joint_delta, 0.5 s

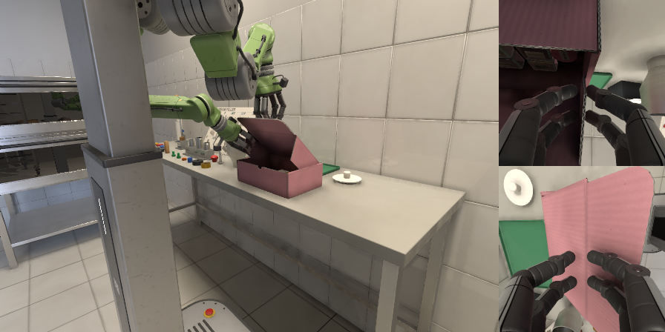R joints -34 -47 85 83 114 149 -29, 361 -35 236, 16 0 -99, -99 1 -16, 14, tips 18 -15 146, 18 14 147, -18 14 147, -18 -15 146. L joints -49 -66 49 104 -27 -66 -6, 362 98 132, 78 0 -63, -2 100 -3, 8, tips 18 11 147, 18 -13 146, -18 -12 146, -18 11 146. Torso joints 789. Base. Camera -258 -660 315, 61 75 -26, 77 -64 -4

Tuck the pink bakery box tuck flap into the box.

R500500500500500500500501t500499500i500500500m500501500r500500500 L499500500500500500501563t500533500i500466500m500467500r500535500 B500500500
